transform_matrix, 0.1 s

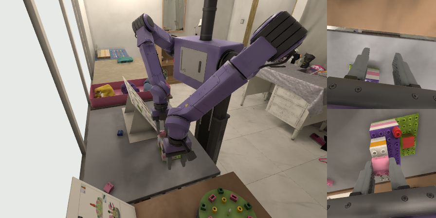R 369 86 140, 7 20 -98, -95 32 0, 30. L 439 300 154, 0 0 -100, 95 -32 0, 47. Base. Camera 707 629 667, -46 -72 -53, -84 54 0
right matrix: -0.310 -0.948 0.070 0.369 -0.928 0.317 0.195 0.086 -0.207 -0.004 -0.978 0.140; gripper: 0.030
left matrix: 0.317 0.949 -0.004 0.439 0.949 -0.317 0.002 0.300 0.000 -0.004 -1.000 0.154; gripper: 0.047
base: 0.000 0.000 0.000

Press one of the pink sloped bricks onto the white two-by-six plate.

right matrix: -0.310 -0.948 0.071 0.369 -0.928 0.318 0.195 0.086 -0.208 -0.005 -0.978 0.132; gripper: 0.021
left matrix: 0.317 0.949 -0.004 0.439 0.949 -0.317 0.002 0.300 0.000 -0.004 -1.000 0.153
